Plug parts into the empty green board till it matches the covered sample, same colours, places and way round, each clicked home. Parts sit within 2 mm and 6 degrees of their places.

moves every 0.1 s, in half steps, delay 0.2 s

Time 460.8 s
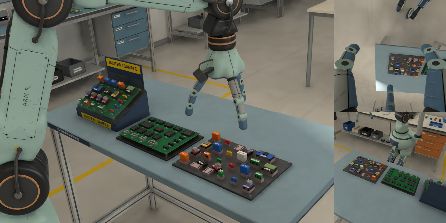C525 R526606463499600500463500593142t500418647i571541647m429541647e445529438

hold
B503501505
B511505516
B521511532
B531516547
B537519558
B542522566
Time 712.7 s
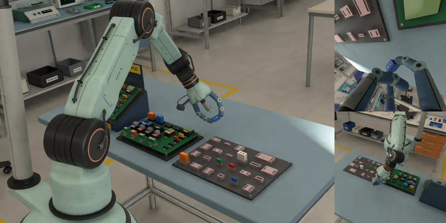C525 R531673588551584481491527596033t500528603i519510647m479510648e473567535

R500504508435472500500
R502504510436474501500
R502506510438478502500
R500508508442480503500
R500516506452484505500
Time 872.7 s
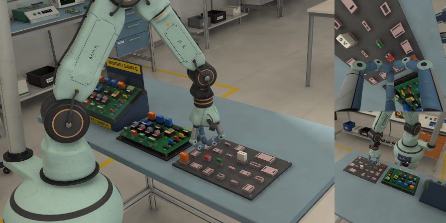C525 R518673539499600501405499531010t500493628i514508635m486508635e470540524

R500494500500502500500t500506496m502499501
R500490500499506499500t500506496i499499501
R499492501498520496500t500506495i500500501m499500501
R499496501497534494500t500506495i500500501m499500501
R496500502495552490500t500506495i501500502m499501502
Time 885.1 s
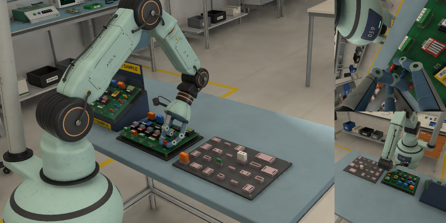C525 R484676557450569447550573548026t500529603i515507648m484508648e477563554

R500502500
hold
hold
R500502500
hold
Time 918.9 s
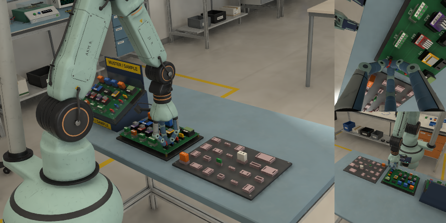C525 R485676557497600497569504572001t500488646i506505645m495505645e457536533

hold
R500504500
R501504499t500518490i482488486m518488486
Rt500520489i480487484m520487484
R503502497t500522487i477486481m523485481
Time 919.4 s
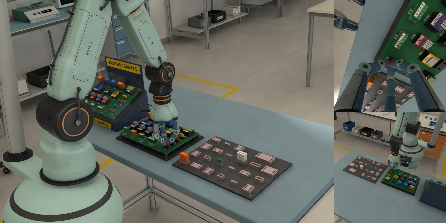C525 R485677557498600497569504572001t500489646i505505645m495504645e457537533

hold
hold
hold
R500502500
R499502501
R499504501
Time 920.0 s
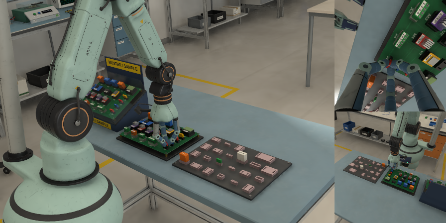C525 R485677557497600497569504572001t500489646i505505645m495505645e457537533

hold
R500504500
hold
hold
hold
hold
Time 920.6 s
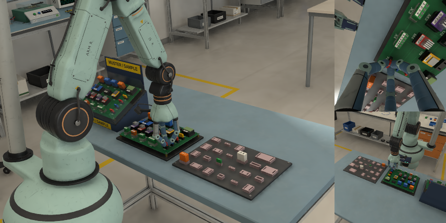C525 R485677557497600497569504572001t500489646i505505645m495505645e457537533

R500506500
R500508500
R500510500
R500510500
hold
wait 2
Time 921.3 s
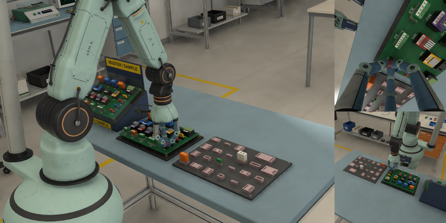C525 R485677557497600497569504572000t500489646i505505644m495505645e458537533

hold
R500508500
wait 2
R500510500
R500512500
R500516500
R500520500
hold
R500514500i478486482m522486482
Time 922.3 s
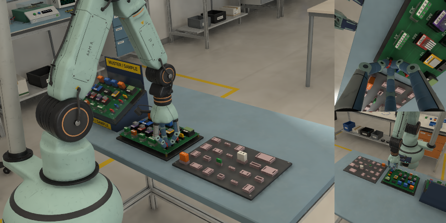C525 R485678557497600497569504572000t500489646i505504644m495504644e458538534

R500506500499500501500
R500498500
R500498500
R500498500
Rt500516491i484489488m516489488
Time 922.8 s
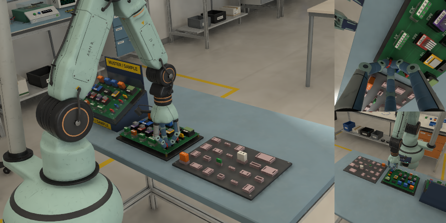C525 R485678557497600496569505572001t500489646i505505645m495505645e458538534

hold
Rt500513493i486491490m514491490
Rt500505498i495497497m505497497
Rt500499500i501500500m499500500
Rt500497500i502501500m498501500
Rt500496500i504502500m496502500
Rt500489499i510505500m489505500
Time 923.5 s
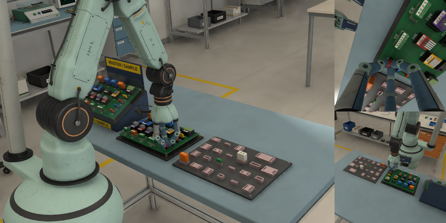C525 R485678557497600496569505572005t500487647i507506645m493506645e458537534

Rt500491500i511505501m489505501
Rt500495500
Ri505502501m495502501
hold
R500498500
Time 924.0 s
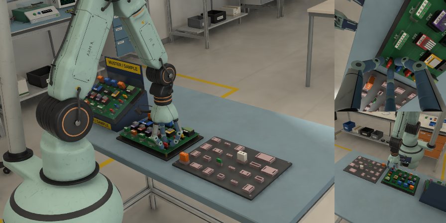C525 R485678557497600496569505572027t500477647i518511646m482511646e458537534

R500492500
R501484499
R507474490500506497500
R515470478500516497500
R530476457501530499500
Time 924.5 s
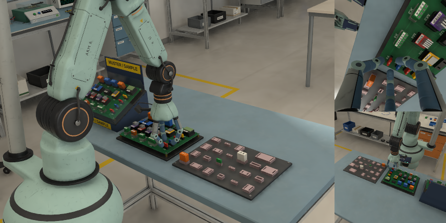C525 R486674556498600496570504571030t500477647i519512646m480511646e456535531

R545488441501544499500
R552496433503550497500
R547500435501548496500
R537504449500536497500
R522508471499520499500
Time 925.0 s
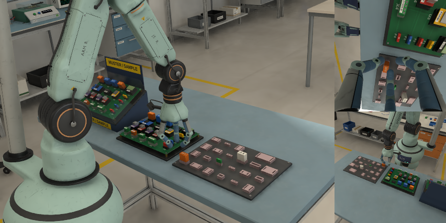C525 R497671542499600499592501539030t500477647i519512646m480511646e457533523

R509508487499510499500
hold
R500500500
hold
hold
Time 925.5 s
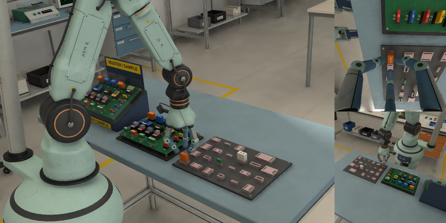C525 R499672538499600499595501530030t500477647i519512646m480511646e459534522

R501510499500502500500
R503520497
R501526499503502500500
R500526500
R501520499
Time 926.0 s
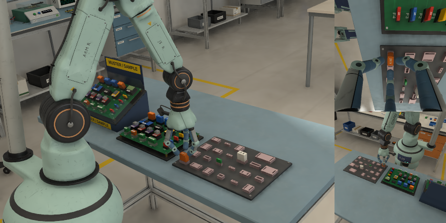C525 R500676537499600500596501529030t500477647i519512646m480511646e462536523

R500512500
R500506500
hold
hold
hold
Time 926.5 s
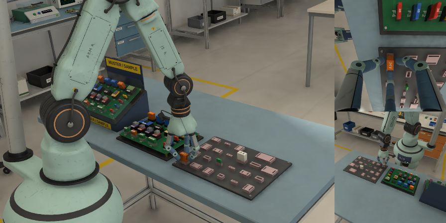C525 R500679537500600500596500528030t500477647i519512646m480511646e465538525

hold
R500502500
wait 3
Rt500505500i497498500m504498500
hold
Rt500505500i497498500m504498500
Rt500505500i496498500m504497500
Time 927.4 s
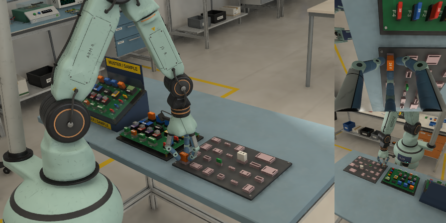C525 R500679537500600500596500528024t500481647i517510646m483510646e465538525

Rt500505500i497498500m504497500
Rt500505500i496498500m504497500
Rt500503498i496497498m504497498
Rt500509495i488493494m512493493
Rt500515491i482489488m519489487
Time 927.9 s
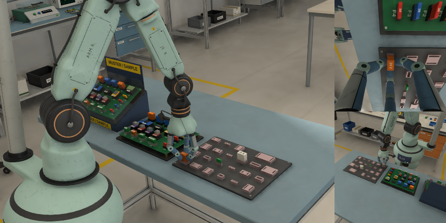C525 R500679537500600500596500528017t500485647i515509647m486508647e465538525

Rt500516491i481489487m519489487
R500496500t500515492i482489488m518490488
R500488500m517490489
R499474507
R499460518
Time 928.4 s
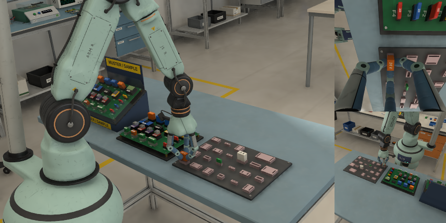C525 R500678537500600500596500528013t500486646i513508646m488507645e464537524

R497456538
R495460564
R493474589500500503500
R491488609
R491496618
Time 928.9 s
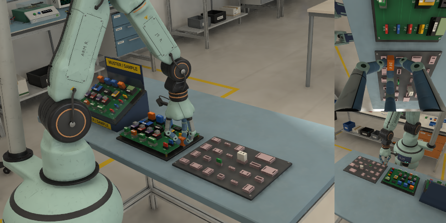C525 R499668551499600500596501528013t500486646i513508646m488507645e457534526

R491500621503500503500
R491508612
R492518596
R494524577
R496522551
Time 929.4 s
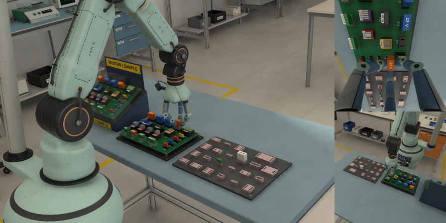C525 R497669581498600500596502528013t500486646i513508646m488507645e459541540

R498516526
R500508508
R499502501501500501500
hold
R500500500
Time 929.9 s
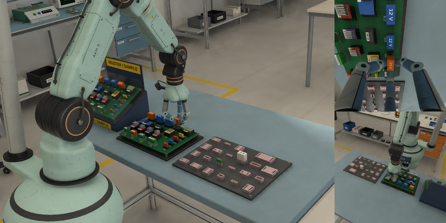C525 R496673588498600500596502528013t500486646i513508646m488507645e461544544

Ri483488489m517491490
hold
hold
R500504500503500500500
R500506500506500500500
R500508500t500510495i488491493m511494494
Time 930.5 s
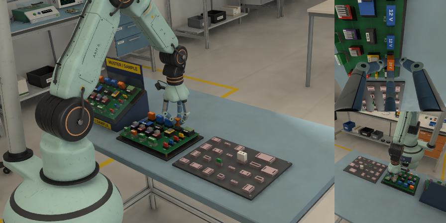C525 R496673588497600501596502528013t500486646i513508646m488507645e461544544

R500508500
R500514500501498501500
R500520500
R500524500500500500500t500512494i486490491m513493493
R500528500t500513493i484489490m515492492
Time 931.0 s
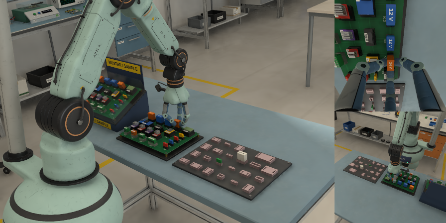C525 R496675588497600504596502529014t500486646i514508646m487507645e462545545

R499524501t500515492i483488488m517491490
R500516500i482490490m517490490
R500506500
R499494501t500514493
R499494501
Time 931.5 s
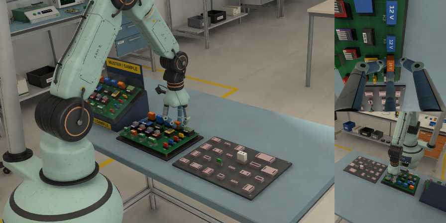C525 R496677588497600504596502529013t500486645i513508645m488507645e463546545

R500496500
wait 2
Rt500508497i491494495m509495495
Rt500501500i499500500m501500500
Rt500498500i502501500m498501500
Rt500496500i503502500m497502500
Rt500497499
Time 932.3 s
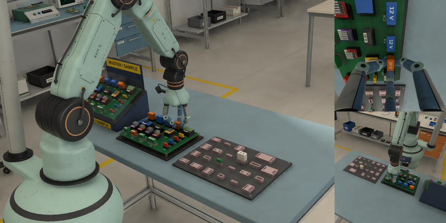C525 R496676588497600503596502529016t500484646i514509646m487508646e462545545

hold
Rt500498500i502501500m498501500
R500500500t500498501m498501501
R500496500t500498501m498501501
R500488500m498501501
R500476500t500499500
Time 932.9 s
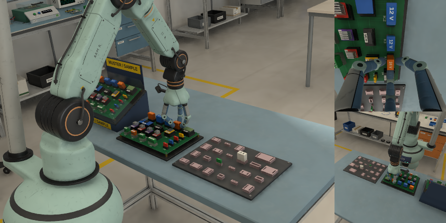C525 R496675588497600503596502529025t500479646i518511646m483510646e462545545

R500462500i501500500
R500458500
R500466500
R500478500
hold
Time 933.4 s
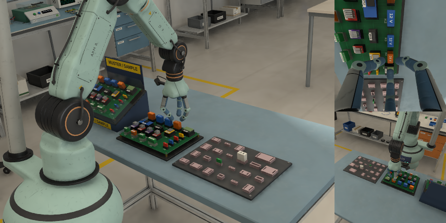C525 R496667588497600504596502529027t500478646i519511646m482511647e459541541

hold
R500500500
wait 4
R499496499t500488500i511506500m489506500
R495494490t500476500i521512500m479512500
R486496471t500467500i529516501m471517500
